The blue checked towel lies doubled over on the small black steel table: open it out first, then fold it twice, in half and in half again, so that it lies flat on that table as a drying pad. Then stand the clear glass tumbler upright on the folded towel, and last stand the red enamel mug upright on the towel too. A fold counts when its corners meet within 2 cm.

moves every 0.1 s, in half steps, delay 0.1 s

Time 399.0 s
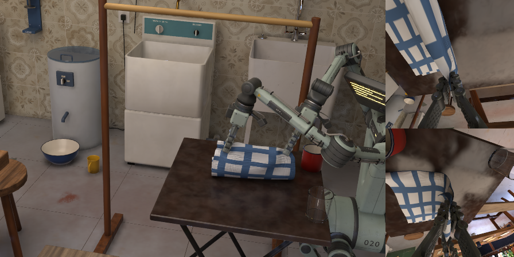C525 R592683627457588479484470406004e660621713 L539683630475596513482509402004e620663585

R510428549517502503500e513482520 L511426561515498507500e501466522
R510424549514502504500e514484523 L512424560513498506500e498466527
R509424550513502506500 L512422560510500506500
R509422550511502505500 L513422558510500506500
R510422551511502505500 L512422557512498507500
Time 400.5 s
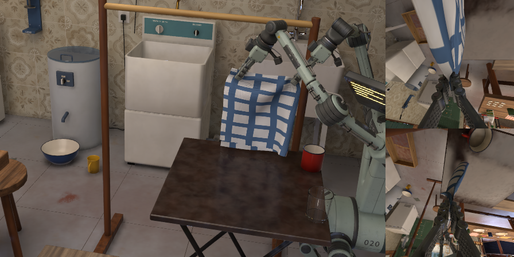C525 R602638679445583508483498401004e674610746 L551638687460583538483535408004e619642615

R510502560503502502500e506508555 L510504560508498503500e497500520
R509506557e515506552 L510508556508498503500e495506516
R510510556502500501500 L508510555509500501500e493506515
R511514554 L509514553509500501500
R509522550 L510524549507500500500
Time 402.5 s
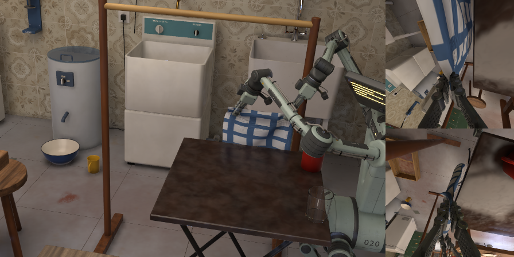C525 R604686699457590508483500401004e664625772 L553686706474581552484550415004e609669606

L500500500
hold
hold
hold
hold
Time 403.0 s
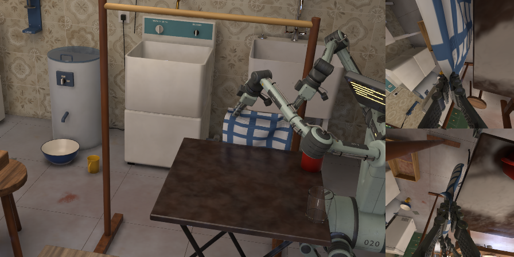C525 R605686699457590508483500401004e664625773 L553686706474581552484550415004e609669606

hold
Re508492495
Re528474485
Re545460474
Re549456467
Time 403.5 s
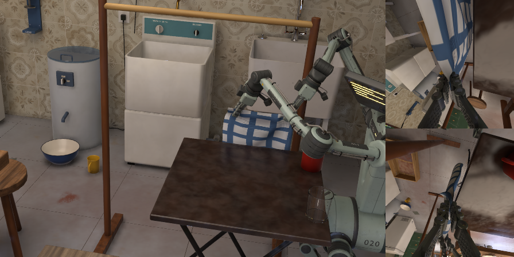C525 R605686699457590508483500401004e669620769 L553686706474581552484550415004e609669606

Re551458463
Re550462461
Re547466459
Re532478471
hold
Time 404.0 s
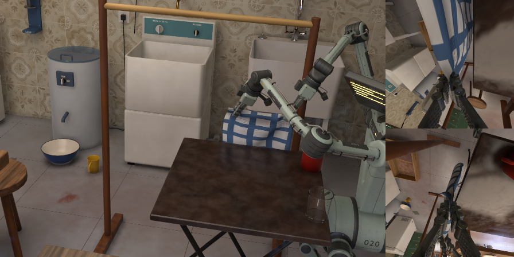C525 R605686699457590508483500401004e681611760 L553686706474581552484550415004e609669606

hold
hold
hold
R497500479e479504492 L497500479498500499500
R493500455499500497500e457510482 L493498458494500501500
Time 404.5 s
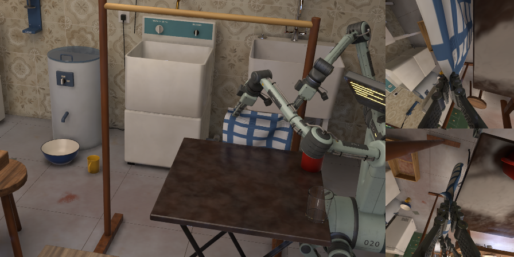C525 R604685697457590507483500401004e680611759 L553686704474582552484549414004e609669605

R490502444e443518478 L491498447493500500500
R489500446499500497500e450516471 L490498449493500500500
R490500444499500497500 L488498448492500502500
R489500442499500497500 L490498444492500502500
R490502444 L492500445490500501500e512490477
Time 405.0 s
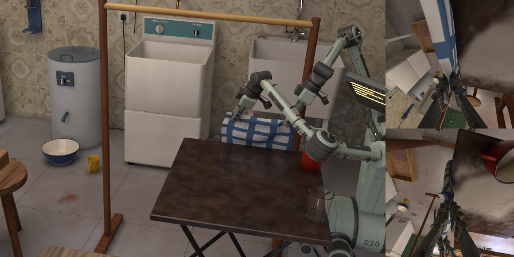C525 R601686682460591508483501402004e668614749 L550686689473585546484543411004e612668598

R490504444497500498500 L489500446490500501500
R491502443495498497500 L492500445490500501500
R488502443 L490502444488500500500
R488504443496500500500e485508456 L490502444488500500500
R491504443494500499500e488508455 L490502444488500500500
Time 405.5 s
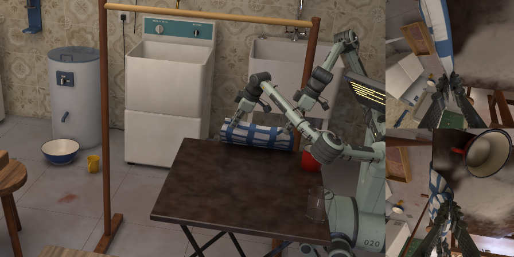C525 R598686666462593505483498402004e662616736 L547686674473589537483534407004e614667592

R491504443494500499500 L490504444488500500500
R490504444493500500500 L488504443488500500500
R490506444493500500500 L488506443489500498500
R490506444493500500500 L490506444489502498500
R490508444493498500500 L490506444487502499500e510492487
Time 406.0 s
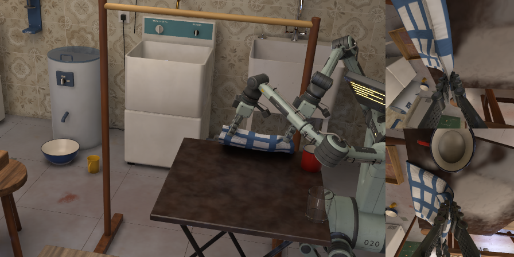C525 R596688650463593500482493402004e657620725 L544687658474592528483524405004e617667588

R490508444493498500500 L488506443487500499500
R491506447490500501500 L490506444487500499500
R491508450487500502500e494512475 L489506446487500499500
R493508451487500502500e495510478 L491506450487500499500
R491506450487500502500e492512479 L490506449488500497500
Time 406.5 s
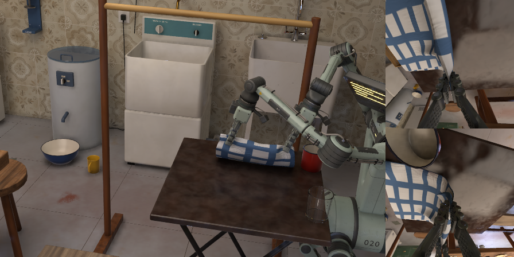C525 R593690635463593491483484403004e654625716 L541689643475595517483512402004e618666586

R491506454487500502500e490514482 L491508450488500497500
R493508462490498501500e492514486 L492506460488500497500
R495502478493498500500 L496502476
L499500494497500501500
L500500500
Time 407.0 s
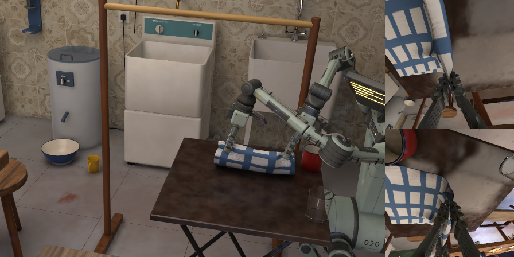C525 R591691627463591484483476404004e652627713 L540690634477597509483505402004e619665586

hold
R500500500
R500496500499500502500 L500494500502500501500
R502476501497502505500 L501476498505500503500
R503452502495504508500 L502454497511500505500
R503432502493504512500 L502432497517498506500
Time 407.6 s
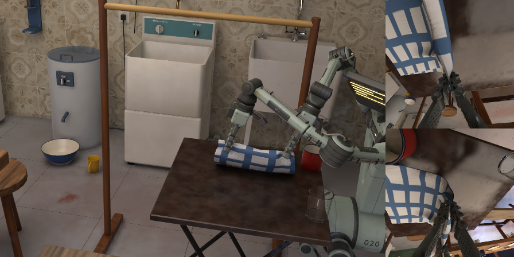C525 R592688627460590482483474405004e654625714 L540687634476596512482508402004e620664585

R501422503492504514500 L500422496519498507500e512476496
R502416501490504515500 L500418496519498507500e514474497
R503416502490504515500 L500418496520498510500e510478499
R503424502492504514500 L502424497518498509500e509480501
R502430501493504512500 L499430497517496506500e510480504
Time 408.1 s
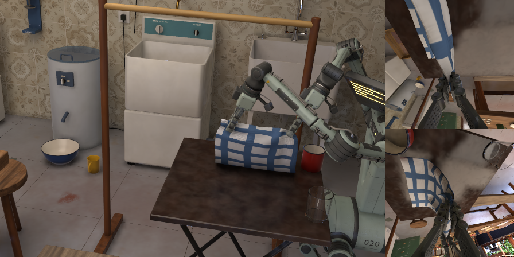C525 R592666628448582477484464408004e663618718 L540665633468590529483524405004e623658584

R500430500495504511500 L501432498517496506500
R502432501495504511500 L502432497516496508500
R502434501495504511500e514492504 L500432496516496508500
R501434503493504512500e510492504 L499434497516498508500
R501446503494504510500e511492502 L501446498513498506500
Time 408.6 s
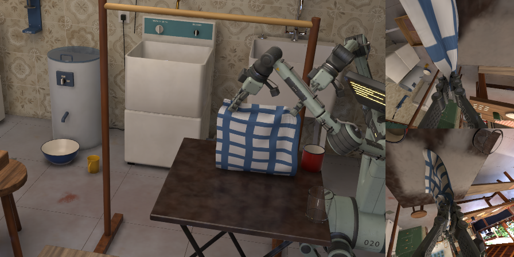C525 R593647628439575475484458411004e668615719 L541646632462582542484539409004e624652587

R500458500496504507500 L499460497510498504500
R500476500 L498478499505498503500
R500494500501500503500 L500494500
hold
hold
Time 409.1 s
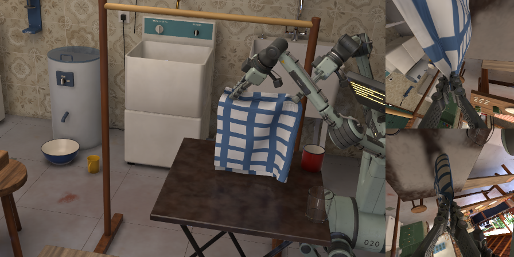C525 R593639629435571475485455412004e669614719 L541639632459579546484543411004e625650588

hold
hold
hold
hold
hold
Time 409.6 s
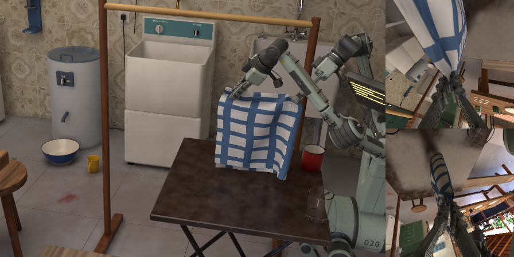C525 R593639629434571475485455412004e669614719 L541639632459579546484543411004e625650588

hold
hold
hold
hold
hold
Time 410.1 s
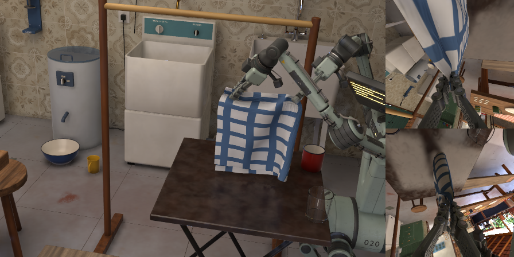C525 R593639629435571475485455412004e669614719 L541639632459579546484543411004e625650588

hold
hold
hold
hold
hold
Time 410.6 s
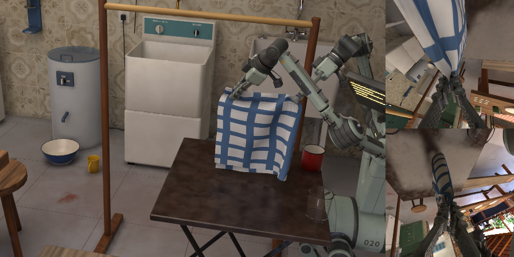C525 R593639629435571475485455412004e669614719 L541639632459579546484543411004e625650588

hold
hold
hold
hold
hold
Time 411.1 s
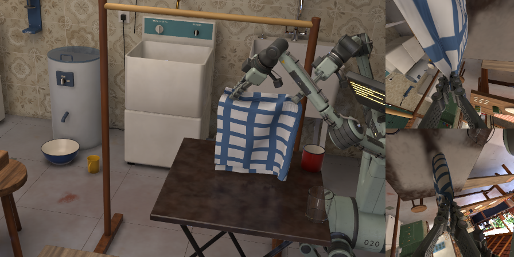C525 R593639629435571475485455412004e669614719 L541639632459579546484543411004e625650588

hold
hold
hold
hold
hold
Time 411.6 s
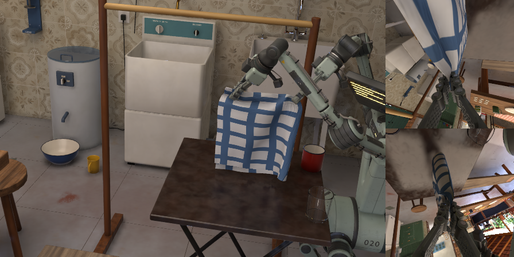C525 R593639629435571475485455412004e669614719 L541639632459579546484543411004e625650588

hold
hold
R502508515504500498500 L502510515
R506516532508500495500 L505518534498502499500
R505518541510498495500 L506520544497502498500
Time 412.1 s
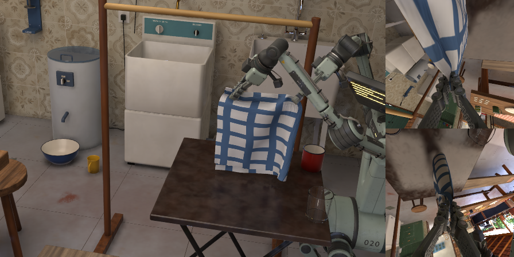C525 R593641631435573476484457411004e669613721 L541640634459579546484543411004e624652587

R507516542510498495500 L507518545496502495500
R507514545511498493500 L508516547496502495500
R508514547514498492500 L508516552495502497500
R508520547514498492500 L509520553493502496500e495496516
R508526547514500492500 L509524553493502496500
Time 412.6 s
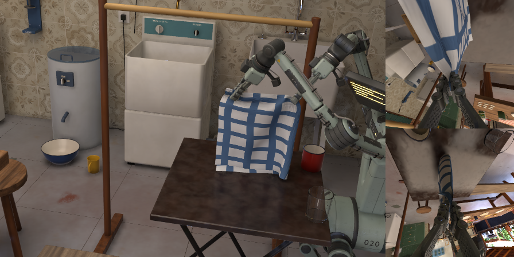C525 R595645643440578484484468406004e668613729 L543645647462582543484540410004e622652591

R507528549515500491500 L509528553495502497500
R507532549514498490500e500500523 L508534552497502498500
R507540545512498491500 L507538549495502497500
R507542542511500493500 L508540547494502494500
R506546539512500491500 L506544544494502494500
